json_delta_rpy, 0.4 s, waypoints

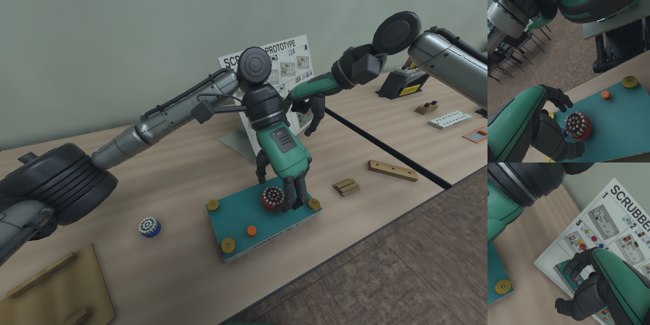R 598 -137 130, 0 0 -100, 55 83 0, 42, tips 15 18 125, 24 75 126, 6 75 125, -10 40 66, -22 39 59. L 434 -63 86, 0 0 -100, 81 59 -1, 60, tips 15 -9 124, 24 -84 126, 7 -84 125, -10 -41 66, -21 -39 59. Base. Head 0 26. Camera 245 0 369, 69 0 -72, 0 -100 0

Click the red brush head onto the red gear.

{"right": {"position": {"x": -0.1, "y": 0.0, "z": -0.1}, "thumb": {"thumb_x": -0.5, "thumb_y": -0.1, "thumb_z": 0.0}, "index": {"index_x": 0.0, "index_y": -0.1, "index_z": 0.0}, "middle": {"middle_x": 0.0, "middle_y": 0.4, "middle_z": -0.1}, "ring": {"ring_x": 0.0, "ring_y": 0.1, "ring_z": -0.5}, "little": {"little_x": 0.5, "little_y": -0.1, "little_z": -0.2}}, "left": {"position": {"x": 0.7, "y": 0.7, "z": 8.9}, "rotation": {"roll": 0.1, "pitch": 0.0, "yaw": 0.0}, "thumb": {"thumb_x": 0.0, "thumb_y": -0.3, "thumb_z": 0.0}, "index": {"index_x": 0.0, "index_y": -0.2, "index_z": 0.0}, "middle": {"middle_x": 0.0, "middle_y": -0.1, "middle_z": 0.0}, "ring": {"ring_x": 0.0, "ring_y": 0.0, "ring_z": 0.2}, "little": {"little_x": 0.0, "little_y": 0.1, "little_z": 0.1}}}
